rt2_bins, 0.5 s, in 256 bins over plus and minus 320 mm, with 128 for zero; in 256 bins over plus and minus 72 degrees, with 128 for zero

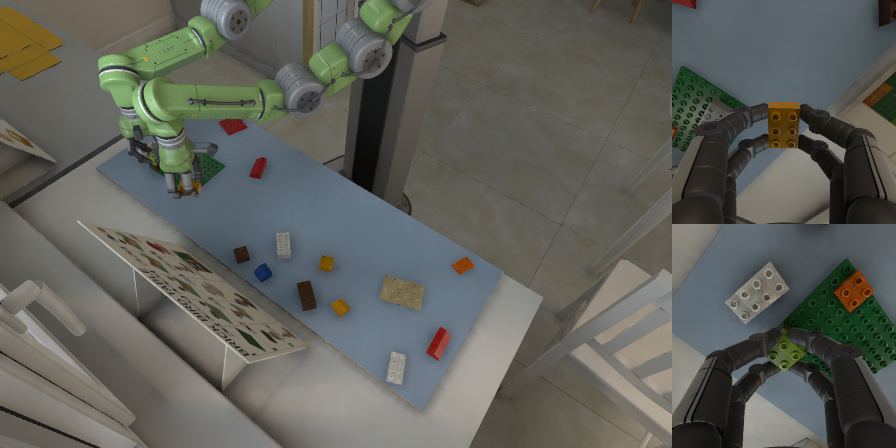R 654 -54 59, -1 0 -100, -93 38 1, 4, tips 19 -9 145, 18 11 146, -18 11 146, -18 -11 146. L 625 140 107, 0 1 -100, 54 84 0, 25, tips 19 20 146, 18 -21 146, -18 -21 146, -18 20 146. Base. Camera 747 880 919, -36 -46 -81, -83 56 6

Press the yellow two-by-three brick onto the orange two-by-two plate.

0 128 128 124 128 128 128 255 128 131 125 128 124 124 128 124 124 128 132 124 128 128 128 128 128 128 235 128 128 128 128 128 128 128 128 128 128 128 128 128 128 128
